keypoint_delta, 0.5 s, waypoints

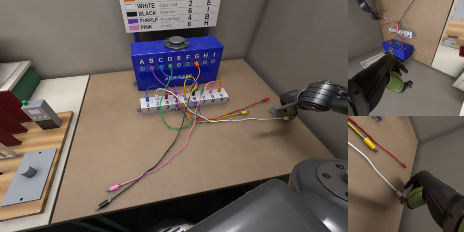R 454 465 420, 44 90 1, -4 0 100, 14, tips 15 27 124, 15 67 125, 7 43 74, -10 40 66, -22 39 59. L -418 22 400, -37 59 72, -84 -54 2, 14, tips 15 -26 124, 15 -68 126, 6 -43 74, -10 -40 66, -21 -39 60. Base. Head -26 49. Camera 505, 0 75 66, 100 0 0

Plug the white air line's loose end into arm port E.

R464548499568450509568450499t500500500i500500500m500500500r500500499l500501499 L500500501504503499496498499t501501500i500500500m500500500r500500500l500500500 B500500500 E501500
